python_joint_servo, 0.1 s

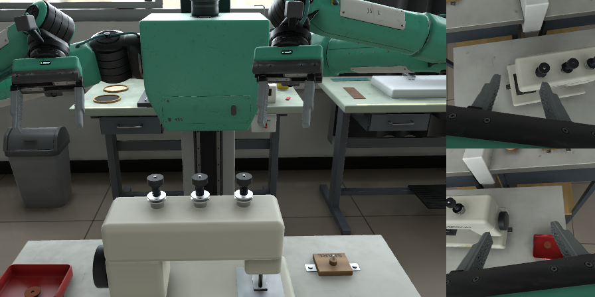R joints 66 63 -39 138 -114 93 53, 511 -269 340, 70 13 -70, 17 -99 0, 90. L joints 102 44 -78 123 72 -87 -121, 565 130 360, 61 -14 -78, -31 -95 -8, 60. Torso joints 574. Base. Camera 1195 15 576, -92 2 -39, 3 100 0
right.servo_j([1.161, 1.102, -0.677, 2.403, -1.987, 1.616, 0.923])
right.gripper.move(0.090)
left.servo_j([1.774, 0.768, -1.353, 2.148, 1.262, -1.515, -2.109])
left.gripper.move(0.060)
torso.move(0.574)
base.move(0.000, 0.000, 0.000)

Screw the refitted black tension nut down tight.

right.servo_j([1.160, 1.102, -0.678, 2.402, -1.988, 1.617, 0.922])
left.servo_j([1.767, 0.808, -1.350, 2.190, 1.221, -1.495, -2.106])
